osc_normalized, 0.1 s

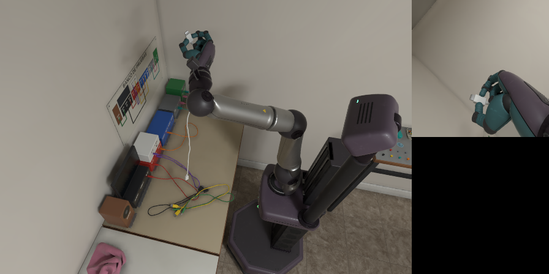R 501 -35 822, 77 -63 10, -63 -74 25, 5, tips 18 32 106, 18 60 108, 6 45 63, -10 43 56, -22 42 50. Base. Camera 281 649 1220, 15 -61 -78, -97 -23 0

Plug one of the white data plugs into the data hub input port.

[-0.028, -0.119, -0.004, 0.002, 0.068, -0.075, 1.00, 0.000, 0.000, 0.000, 0.000, 0.000, 0.000, 0.000, 0.000, 0.000, 0.000, 0.000, 0.000, 0.000, 0.000, 0.000, 0.000, 0.000, 0.000]
